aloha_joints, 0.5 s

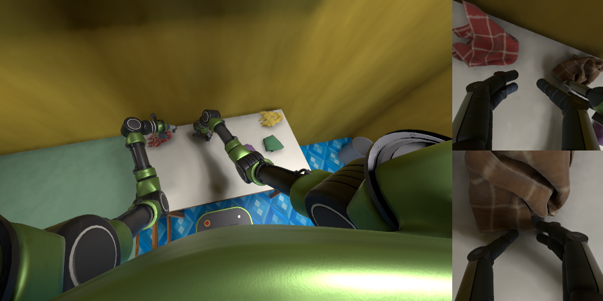R joints -20 28 59 32 -62 124, 629 32 21, 0 0 -100, -39 -92 0, 28, tips 0 -24 146, 12 22 146, -12 21 146. L joints 11 15 92 51 -87 91, 633 215 125, 34 -13 -93, 18 -96 20, 30, tips 0 24 145, 12 -23 146, -12 -23 147. Torso joints 647. Base. Head -11 63. Camera 97 -11 853, 44 -9 -89, -19 -98 0
[0.196, 0.260, 1.606, 0.897, -1.526, 1.590, 0.23, 0.000, 0.024, 0.145, 0.012, -0.023, 0.146, -0.012, -0.023, 0.147, -0.345, 0.497, 1.033, 0.563, -1.087, 2.159, 0.22, 0.000, -0.024, 0.146, 0.012, 0.022, 0.146, -0.012, 0.021, 0.146, 0.647, 0.000, 0.000, 0.000, -0.192, 1.098]

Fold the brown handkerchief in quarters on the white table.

[0.196, 0.261, 1.605, 0.897, -1.526, 1.590, 0.23, 0.000, 0.024, 0.146, 0.012, -0.023, 0.147, -0.012, -0.023, 0.147, -0.345, 0.502, 1.003, 0.570, -1.067, 2.144, 0.22, 0.000, -0.023, 0.146, 0.012, 0.022, 0.146, -0.012, 0.021, 0.146, 0.647, 0.000, 0.000, 0.000, -0.193, 1.098]
